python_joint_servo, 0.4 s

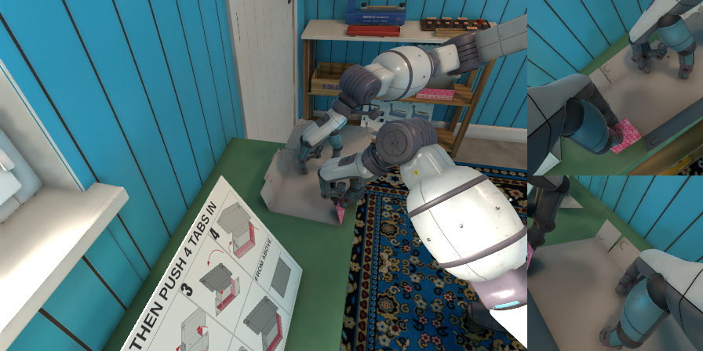R joints 73 34 -58 99 44 -62 28, 754 -36 760, -5 9 -99, 89 46 0, 43, tips 21 14 153, 22 101 154, 8 54 92. L joints 53 30 -33 117 21 -88 35, 679 123 796, -3 1 -100, -99 12 3, 0, tips 22 -50 152, 26 -64 155, 9 -55 80. Torso joints 420. Base. Camera 658 679 1391, 26 -69 -68, -95 -29 -8
right.servo_j([1.277, 0.599, -1.004, 1.730, 0.763, -1.080, 0.494])
right.gripper.move(0.043)
right.move_thumb(0.021, 0.014, 0.153)
right.move_index(0.022, 0.101, 0.154)
right.move_middle(0.008, 0.054, 0.092)
left.servo_j([0.926, 0.527, -0.580, 2.047, 0.369, -1.540, 0.603])
left.gripper.move(0.000)
left.move_thumb(0.022, -0.050, 0.152)
left.move_index(0.026, -0.064, 0.155)
left.move_middle(0.009, -0.055, 0.080)
torso.move(0.420)
base.move(0.000, 0.000, 0.000)

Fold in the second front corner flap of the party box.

right.servo_j([1.258, 0.601, -1.007, 1.721, 0.749, -1.047, 0.489])
right.move_thumb(0.021, 0.014, 0.154)
left.servo_j([0.938, 0.492, -0.581, 2.046, 0.380, -1.551, 0.615])
left.move_thumb(0.025, -0.075, 0.141)
left.move_index(0.030, -0.038, 0.142)
left.move_middle(0.009, -0.055, 0.079)
